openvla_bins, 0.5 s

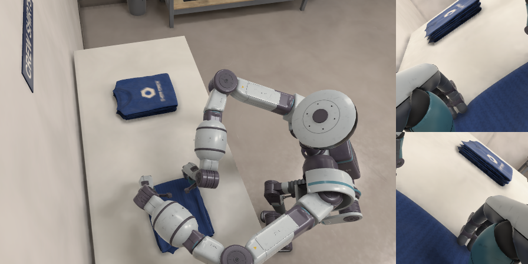R -40 249 1622, -6 57 82, -43 -76 49, 39, tips 22 28 153, 30 87 154, 5 88 154. L -241 301 1573, -6 57 82, 28 80 -53, 38, tips 21 -29 153, 30 -87 154, 5 -87 155. Base. Camera 1509, 6 -57 -82

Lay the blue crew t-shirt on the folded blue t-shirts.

127 132 135 128 128 128 82 128 128 128 128 128 128 128 128 128 128 132 134 128 128 128 83 128 128 128 128 128 128 129 128 128 128 128 128
